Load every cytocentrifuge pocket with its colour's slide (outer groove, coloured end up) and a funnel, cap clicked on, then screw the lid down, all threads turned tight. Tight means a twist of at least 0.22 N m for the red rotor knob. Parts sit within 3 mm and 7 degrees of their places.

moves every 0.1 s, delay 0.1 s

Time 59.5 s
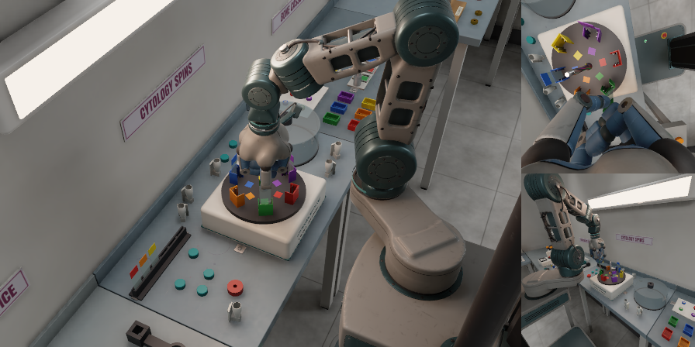C544 R497715467501600507505507400000t500492657i477500596m500508656r516500628e560618455

R500516500e492499505
R500515500e492499507
R501511500e494499505
R500508500e496500503
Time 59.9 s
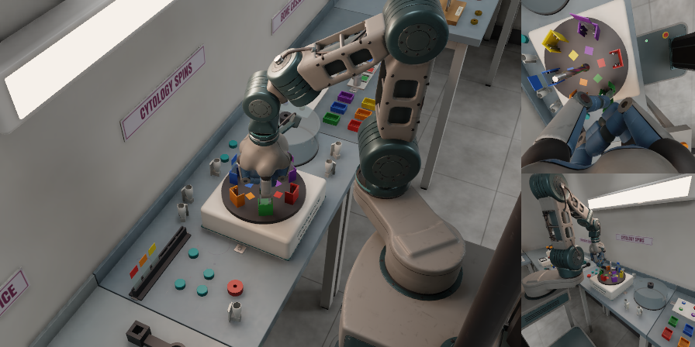C544 R497721467501600507505507400000t500492657i477500596m500508656r516500628e557617457

hold
hold
hold
hold
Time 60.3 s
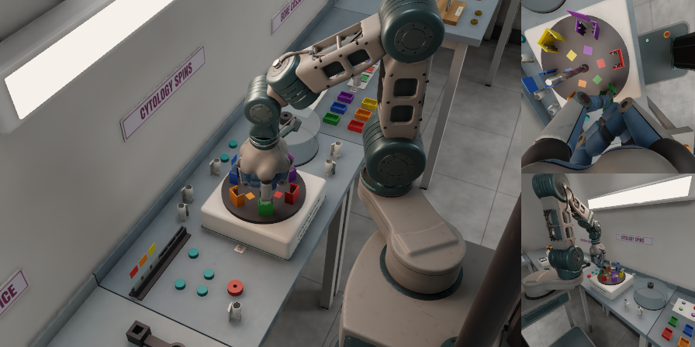C544 R497724467500600507505507400000t500492657i477500596m500508656r516500628e556617457

Rt500487499m500509500
Rt500487498
Rt500487498m500509500
Rt500494501m500511502
Rt500499502m500506502
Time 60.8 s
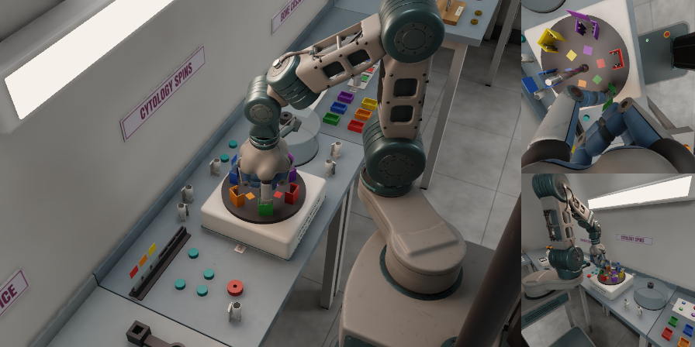C544 R497724467500600507505507400016t500480655i477500596m500515655r516500628e556617457

Rt500502502m500503502
hold
Rm500499500
hold
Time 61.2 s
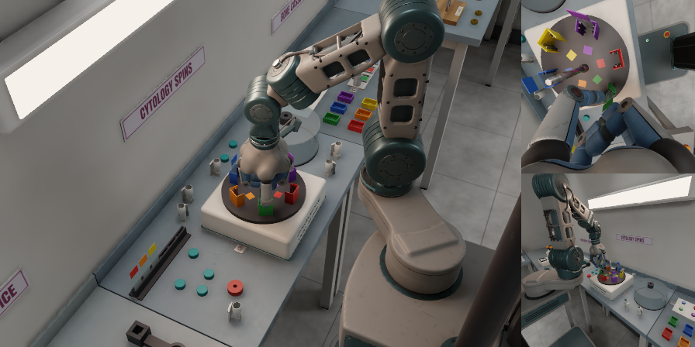C544 R497724467500600507505507400023t500479657i477500596m500521657r516500628e556617457

hold
R499496499500501500500
R496490498500504500500
R486479495500513500500
R474470492499524500500
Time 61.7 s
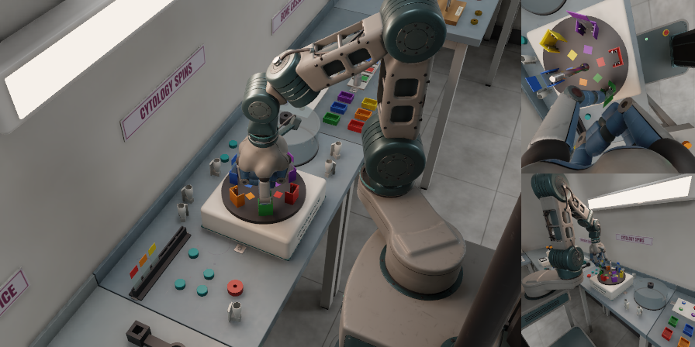C544 R496722467501600507502507400021t500480657i477500596m500520657r516500628e556617457

R461470487499537500500
R452476484499546500500
R447487482499550501500
R447498482499551502500
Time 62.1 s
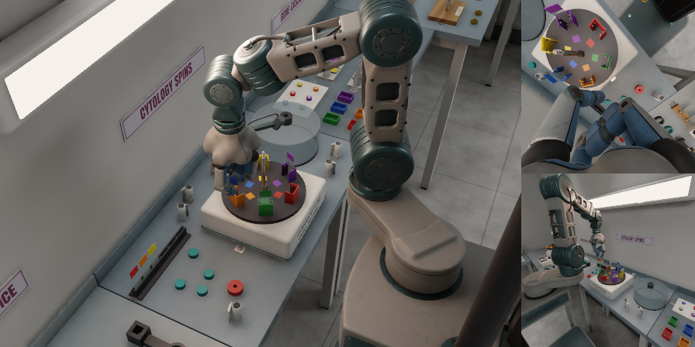C544 R479709461503600504447505415021t500480657i477500596m500520657r516500628e546618455

R447512482499551502500
R447524482499551502500
R447537482499551502500
R449545482500551503500
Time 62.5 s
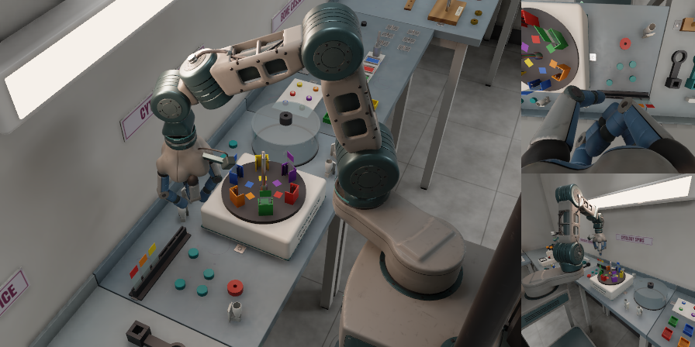C544 R457716453503600501404503474021t500480657i477500596m500520657r516500628e524621450

R452546483501547503500
R458541486501541503500
R472528491500528502500
R485515495500515502500
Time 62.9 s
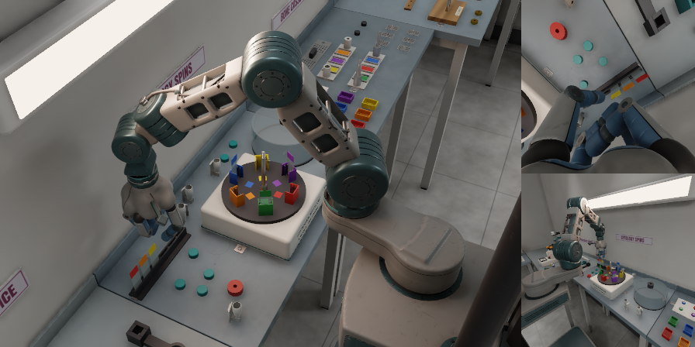C544 R438734446502600500407502536021t500480657i477500596m500520657r516500628e500630445

R495506498500506502500
R499502500500502501500
hold
hold
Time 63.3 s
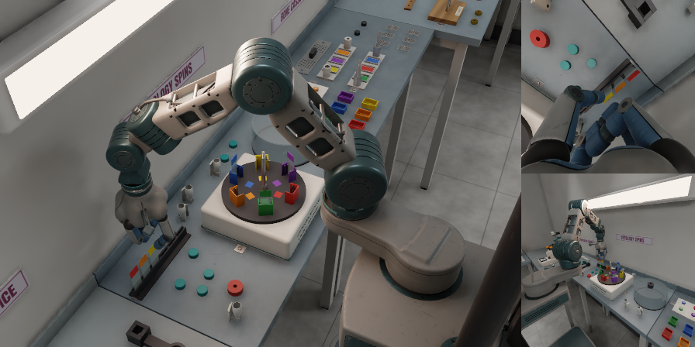C544 R435736445500600500411500545021t500480657i477500596m500520657r516500628e496632444

hold
R500504501
R500509501
R500513501
R500515501
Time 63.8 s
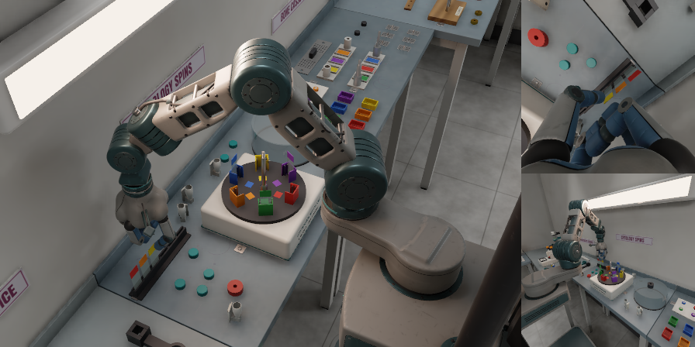C544 R435738445500600500410500545021t500480657i477500596m500520657r516500628e495633444

R500513500
R500510500
hold
hold
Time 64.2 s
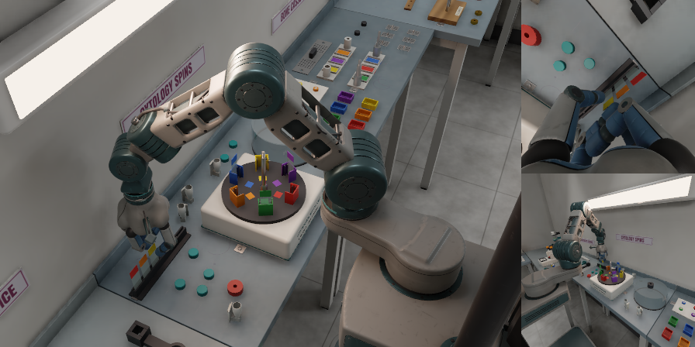C544 R435743446500600500410500545021t500480657i477500596m500520657r516500628e493635444

hold
R500500500t500509500m500491500
Rt500512499
Rm500490499
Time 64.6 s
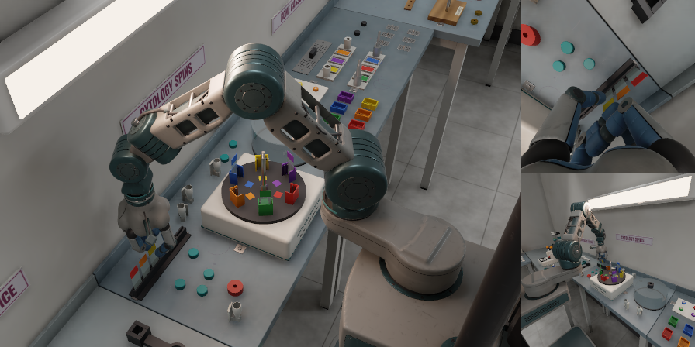C544 R435743446500600500410500545018t500482657i477500596m500519657r516500628e493635444

Rm500493498
Rt500502500
Rm500497499
Rt500502500m500495499
Rm500494498
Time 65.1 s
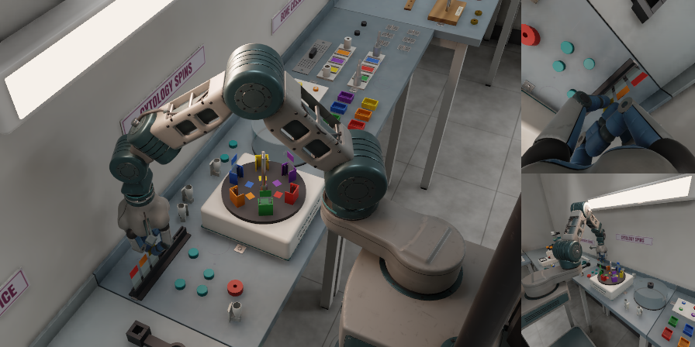C544 R435744446500600500410500545000t500491657i477500596m500509657r516500628e493635444

Rt500503500m500492498
Rt500503499m500492496
Rt500504498
Rt500505496m500492494
R500500500
R500497500
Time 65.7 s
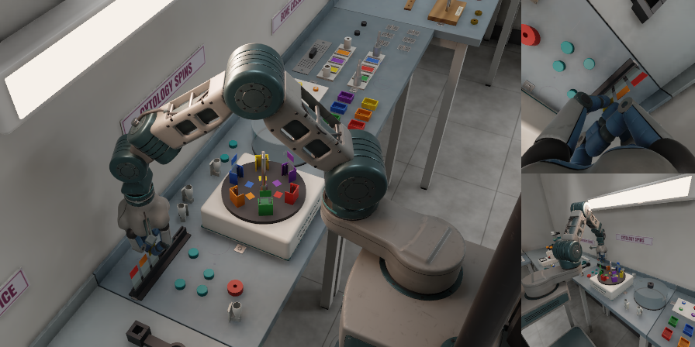C544 R435743446500600500410500545000t500492657i477500596m500507657r516500628e493635444

R500492500
R500481500
R501470501501501500500
R506460505501503500500
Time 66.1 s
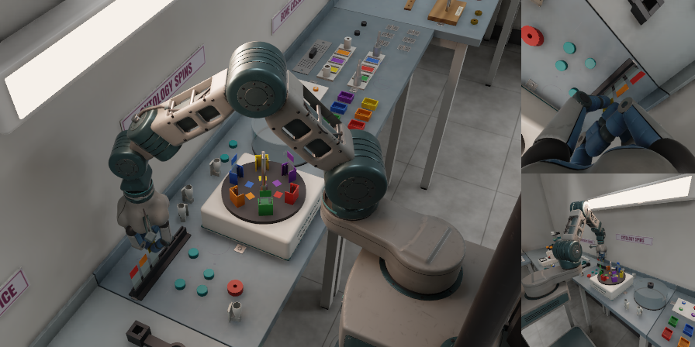C544 R435741446500600500410500545000t500492656i477500596m500508656r516500628e495633444

R514455511500507500500e529483508
R528454522500513500500
R540456533500518500500
R546464539499521499500
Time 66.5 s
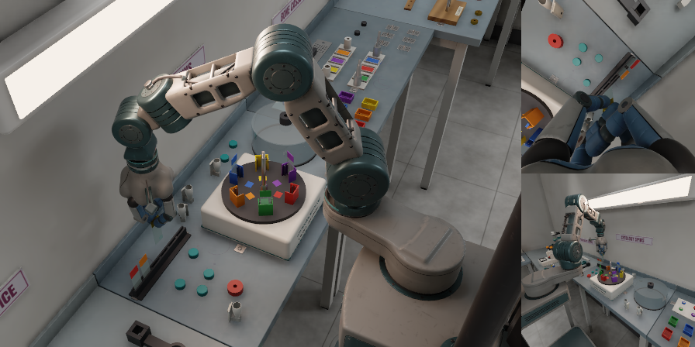C544 R441722451499600501416499554000t500492656i477500596m500508656r516500628e507626446

R547473543499522499500
R547485546500523499500
R546494547500524499500
R545499548500524499500
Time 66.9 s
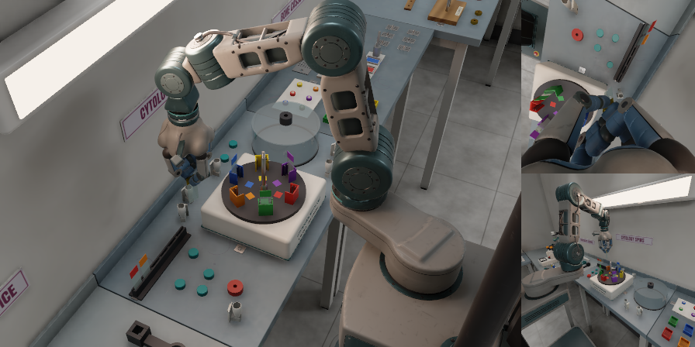C544 R458710466499600500433499574000t500492656i477500596m500508656r516500628e527619453

R544500548500523499500
R544500548500523499500
R543501547500523499500
R540501543500521500500
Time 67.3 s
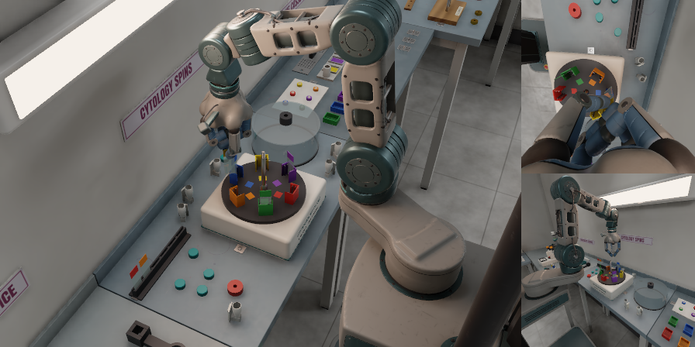C544 R477709486500600500462500593000t500492656i477500596m500508656r516500628e539618457

R536502537500518500500
R524505525501512499500
R513507513501507499500
R504505504e503501505
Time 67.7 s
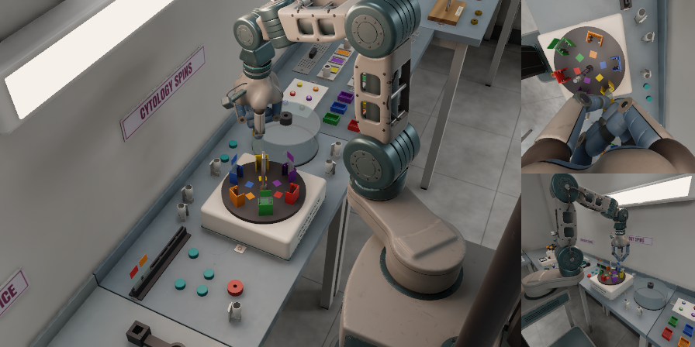C544 R494710504500600500492500600000t500492656i477500596m500508656r516500628e545618461

R501502501e502501504
hold
hold
hold
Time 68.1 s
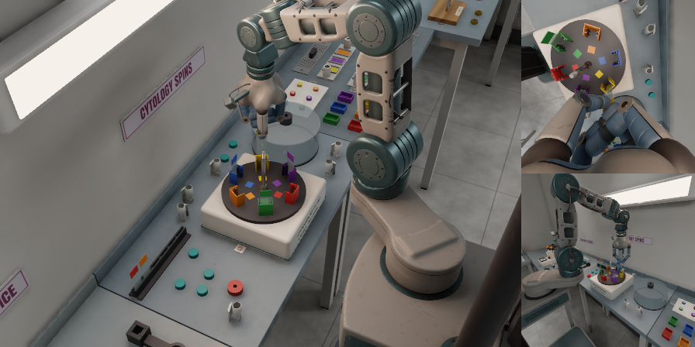C544 R495712505500600500494500600000t500492656i477500596m500508656r516500628e546618463

hold
hold
hold
hold
R500502502
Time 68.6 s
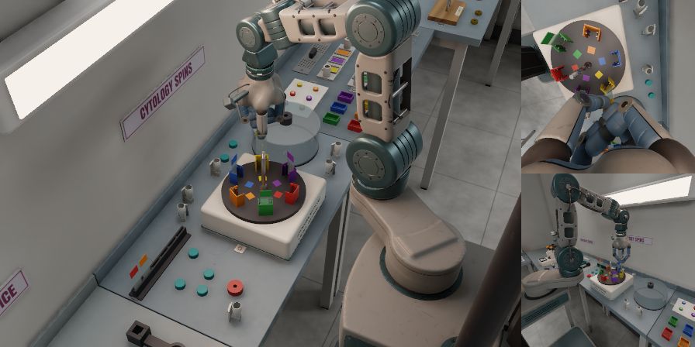C544 R495712505500600500494500600000t500492656i477500596m500508656r516500628e546618462

R500505504
R501507503
R501509501
R500512500
